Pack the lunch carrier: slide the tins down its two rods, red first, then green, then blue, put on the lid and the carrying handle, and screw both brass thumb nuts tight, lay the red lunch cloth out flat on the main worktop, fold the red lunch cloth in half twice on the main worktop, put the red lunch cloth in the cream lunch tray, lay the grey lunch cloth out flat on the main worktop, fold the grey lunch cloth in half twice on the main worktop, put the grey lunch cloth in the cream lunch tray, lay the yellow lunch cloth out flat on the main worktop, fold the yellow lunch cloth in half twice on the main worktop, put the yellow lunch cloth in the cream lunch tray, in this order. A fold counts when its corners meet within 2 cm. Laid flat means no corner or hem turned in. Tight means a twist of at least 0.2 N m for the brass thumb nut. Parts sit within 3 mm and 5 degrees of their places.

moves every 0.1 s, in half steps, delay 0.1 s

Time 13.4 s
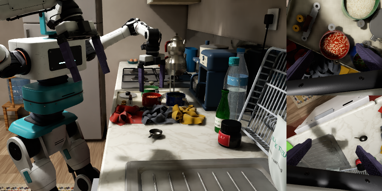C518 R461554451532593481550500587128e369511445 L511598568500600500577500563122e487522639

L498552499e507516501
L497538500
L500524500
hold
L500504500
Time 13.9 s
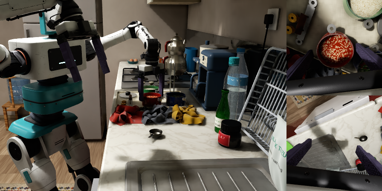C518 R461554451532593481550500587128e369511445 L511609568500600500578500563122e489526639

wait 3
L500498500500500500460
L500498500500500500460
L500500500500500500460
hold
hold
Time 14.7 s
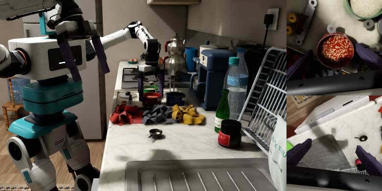C518 R461554451532593481550500587128e369511445 L511609568501600500578500563114e489526639

L500500500499500502460
L500500500499500502490
L500500500500500500490
L500500500500500500490
hold
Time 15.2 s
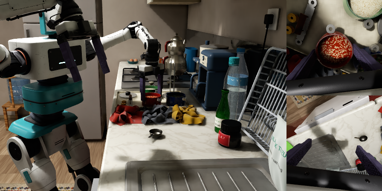C518 R461554451532593481550500587128e369511445 L511609568501600500578500563101e489526639

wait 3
L500492500
L500480500
L501460498
L500448500
L500438500
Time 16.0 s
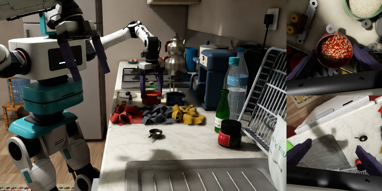C518 R461554451532593481550500587128e369511445 L511604568500600499578500563101e488525639

L500436503e488474498
L502440510500506500500
L505444519500510500500
L509446528500514500500
L510446532500514500500
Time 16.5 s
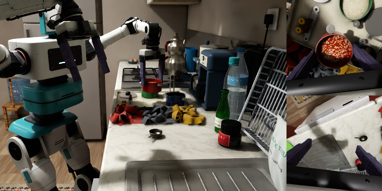C518 R461554451532593481550500587128e369511445 L511588570500600499580500560101e485521641

L509448530500514500500
L510448532501516498500
L512452533503518500500e487490513
L515456535500518500500e489492514
L522468543500520500500e491502518
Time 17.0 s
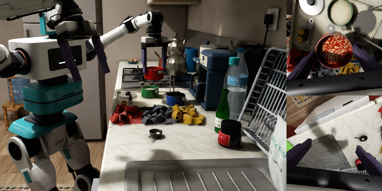C518 R461554451532593481550500587128e369511445 L514574579500600499588500547101e482519646

L528480548500522500500e494510521
L531486551500522500500e495512519
L531486551501524498500e495510519
L528484551501524498500e495510516
L528484551501522498500e494506513
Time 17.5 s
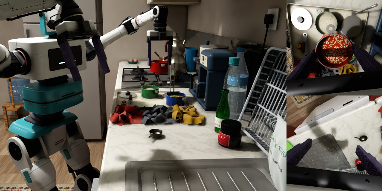C518 R461554451532593481550500587128e369511445 L522569592500600499596501527101e480522652

L529484550500522500500
L527486545500522500500
L519490534501516498500
L512492520501510498500
L505496509
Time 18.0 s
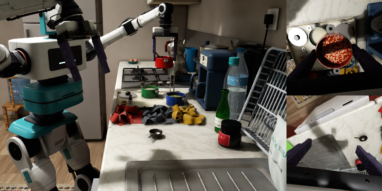C518 R461554451532593481550500587128e369511445 L529565605500600499600500507101e479524655

L502498504
hold
hold
L498498499
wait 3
L503498500
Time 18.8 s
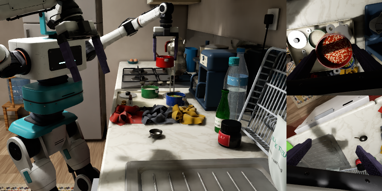C518 R461554451532593481550500587128e369511445 L530565606500600499600500505101e479524655

L510498500
L517500501
L523502500
L527502501500498500500
L528500500
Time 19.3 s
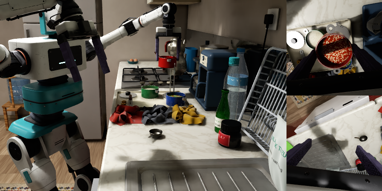C518 R461554451532593481550500587128e369511445 L534566606500600499600501505101e480524653

L527500501
L524502502
L520500501
L513498500
L506498499
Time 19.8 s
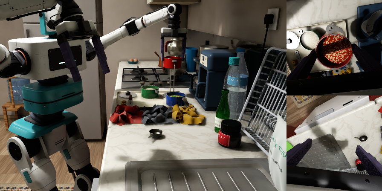C518 R461554451532593481550500587128e369511445 L540566606499600499600501506101e483523649

hold
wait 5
L499498502
hold
L497498500
hold
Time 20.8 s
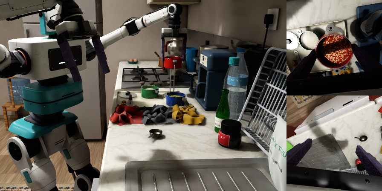C518 R461554451532593481550500587128e369511445 L541566607500600499600500506101e483523648

hold
hold
L500502500
L500506500
L500510500
L500510500
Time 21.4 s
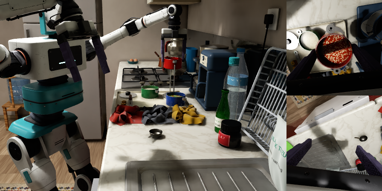C518 R461554451532593481550500587128e369511445 L541568607500600499600500506101e483524649

L500510500
L498508499e497498503
L498508499e496498505
L500508500e500504503
L499510502e499504504
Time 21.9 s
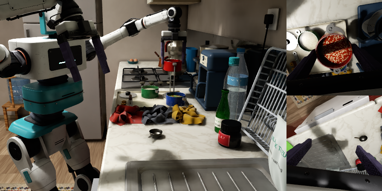C518 R461554451532593481550500587128e369511445 L541571606500600499600500506101e483524650

L500510500
L500508500
L500510500
L500510500
L500508500
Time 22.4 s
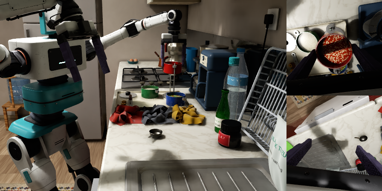C518 R461554451532593481550500587128e369511445 L541574607500600499600500506101e483525651

L498508499
L498510499
L500510500
L500508500
L499508502
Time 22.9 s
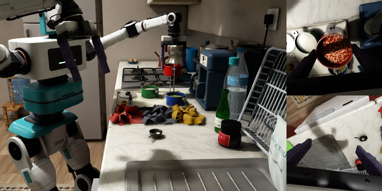C518 R461554451532593481550500587128e369511445 L541577607500600499600500506101e483527652

L499508502
L500510500
L500510500
L500508500
L500508500
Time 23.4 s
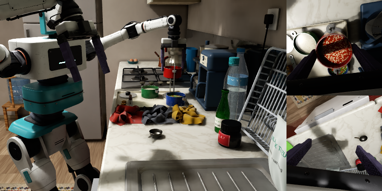C518 R461554451532593481550500587128e369511445 L541580607500600499600500506101e483528652

L498510499
L498510499
L500508500
L500508500
L500510500
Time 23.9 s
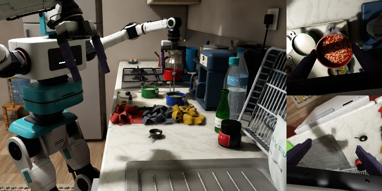C518 R461554451532593481550500587128e369511445 L541583607500600499600500506101e483529653

L500510500
L500508500
L498508499
L498510499
L500510500
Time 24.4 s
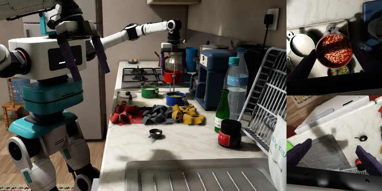C518 R461554451532593481550500587128e369511445 L541586606500600499600500506101e483531654

L499508502
L500508500
L500510500
L500510500
L500508500e497496500
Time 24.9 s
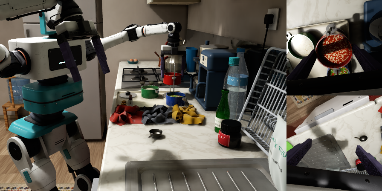C518 R461554451532593481550500587128e369511445 L541590607500600499600500506101e483532654

L500508500
L500508500
L498510499
L500508500
L500508500
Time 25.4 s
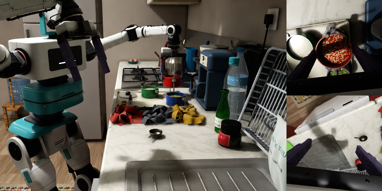C518 R461554451532593481550500587128e369512445 L541593607500600499600500506101e483532655

L499510502
L497510500
L500508500
L501508498
L500510500
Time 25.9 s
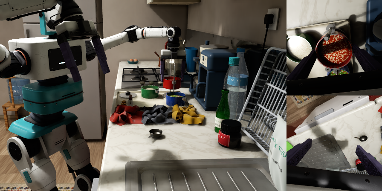C518 R461554451532593481550500587128e369512445 L541596607500600499600500506101e483534655

L500510500
L500508500
L498508499
L498510499
L500510500
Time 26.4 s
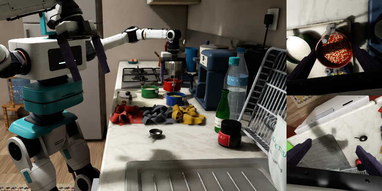C518 R461554451532593481550500587128e369512445 L541599607500600499600500506101e483535655

L500508500
L500508500
L499508502
L499510502
L500510500
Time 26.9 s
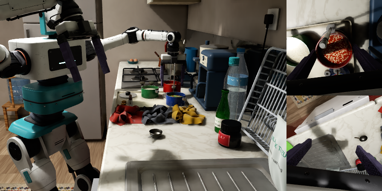C518 R461554451532593481550500587128e369512445 L541602607500600499600500506101e483536656

L500510500
L500508500
L500508500
L500508500
L500510500
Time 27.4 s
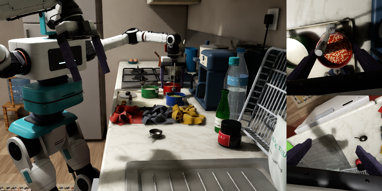C518 R461554451532593481550500587128e369512445 L541605607500600499600500506101e483537656

L498510499
L498510499
L500508500
hold
L500500500500500500500
hold
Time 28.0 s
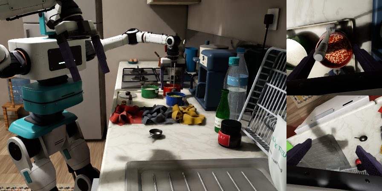C518 R460554451533593481550500587128e369512445 L541607607500600499600500506101e484538656

hold
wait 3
L499502502500500500510
hold
hold
hold
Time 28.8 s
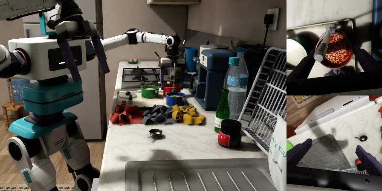C518 R461554451532593481550500587128e369512445 L541607607500600499600500506110e483538656

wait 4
L501500498
hold
hold
hold
L500490500
L500480500
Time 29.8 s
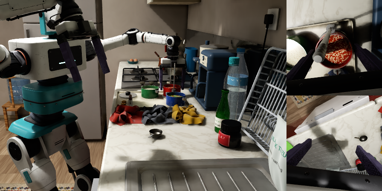C518 R461554451532593481550500587128e369512445 L541607607500600499600500506111e483538656

L501466498
L498454499500498500500
L487454500502494501500
L474462500502492501503
L460474498500488500500
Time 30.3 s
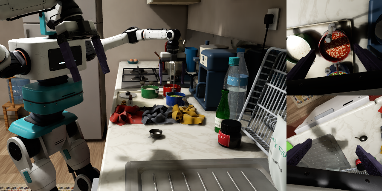C518 R461554451532593481550500587128e369512445 L540598606500600500600500508111e483535656

L450482498500484500506
L447488498499480502500
L450492498499480502500
L457500499500478503500e485502519
L463506498500476503500
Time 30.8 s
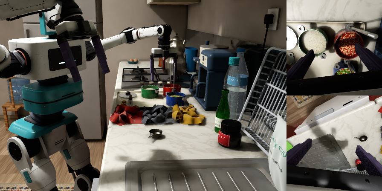C518 R461554451532593481550500587128e369512445 L527593606501600499597499524117e478537663

L466510498502476501500
L466510501502476501500
L466510501499476502503
L467510499499476502500
L467510499502476501500
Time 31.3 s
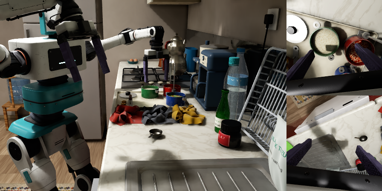C518 R461554451532593481550500587128e369511445 L517595606500600500589500546117e475539667

L469510500502476501500
L474520500500482500500
L482534500499488502500
L492546501
L498548499
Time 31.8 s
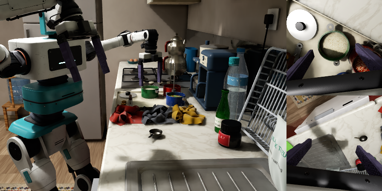C518 R460554451532593481550500587128e369511445 L510600606500600500579500562120e473543670

L500538500500500500500
L500524500
L500512500
hold
hold
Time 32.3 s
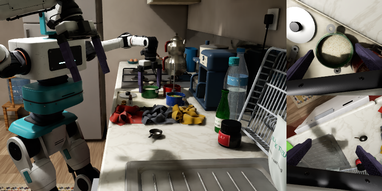C518 R461554451532593481550500587128e369511445 L509609606500600500578500562120e472545671

hold
L500500500500500500460
L500500500500500500460
L500500500500500500460
L500500500500500500460
L500500500500500500490
L500500500500500500490
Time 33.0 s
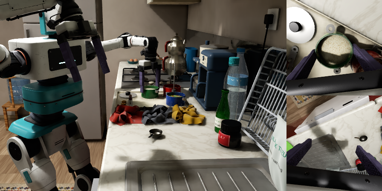C518 R461554451532593481550500587128e369511445 L510609606500600500578500562101e472545671

L500500500500500500490
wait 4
L500490500
L500480500
L500464500
L498450499e501482496
L501440498e501478496
L501438498500502500500e503480493
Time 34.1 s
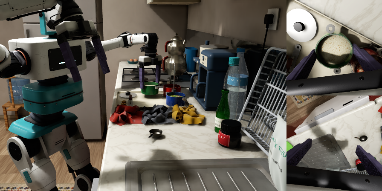C518 R461554451532593481550500587128e369511445 L509602606500600500578500562101e472543670

L504442498500512500500e505480491
L508444499500520500500e506478489
L510444500500524500500e506474487
L511444499501526498500
L511446499501526498500
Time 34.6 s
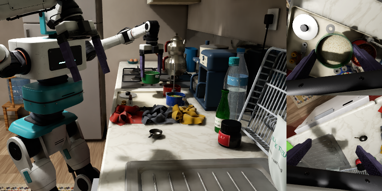C518 R461554451532593481550500587128e369511445 L511586606499600500586501552101e474537668

L510446498500524500500
L511446499500524500500
L516448500500526500500
L531460500500526500500
L547474499501524498500
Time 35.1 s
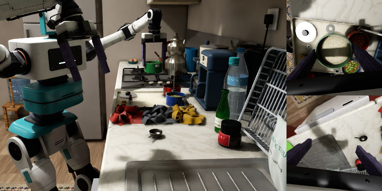C518 R461554451532593481550500587128e369511445 L514572605499600500596501529101e476531663

L554480500501524498500
L556480501500524500500
L554486503498518499500e513480472
L556492501500510497500
L556496504
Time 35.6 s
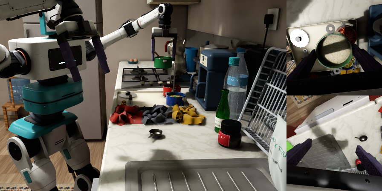C518 R461554451532593481550500587128e369511445 L529566606498600500600502507101e480526655

L552502503
L540502502
L524500502
L510498500
hold
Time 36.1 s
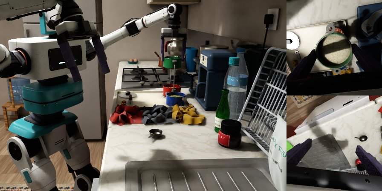C518 R461554451532593481550500587128e369511445 L540566606499600500600501506101e484524648

hold
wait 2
L499500502
L499504502
L499508502
L499510502
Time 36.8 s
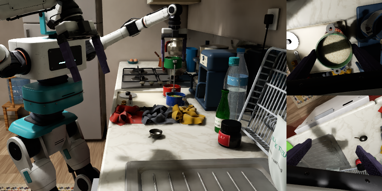C518 R461554451532593481550500587128e369511445 L541567606500600500600500506101e484524648

L500510500
L500508500
L500508500
L500510500
L498510499
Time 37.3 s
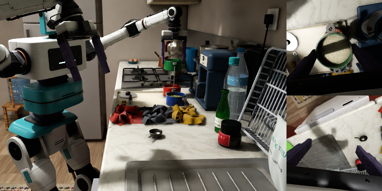C518 R461554451532593481550500587128e369511445 L541570607500600500600500506101e484526649

L497510500
L500508500
L500508500
L500508500
L500510500
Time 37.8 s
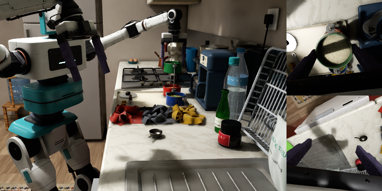C518 R461554451532593481550500587128e369511445 L541573607500600500600500506101e484527650

L500510500
L500510500
L500508500
L500508500
L498510499
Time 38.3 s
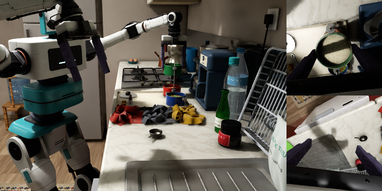C518 R461554451532593481550500587128e369511445 L541576607500600500600500506101e484529651

L498510499
L499508502
L499508502e497498503
L500510500e496496502
L501508498
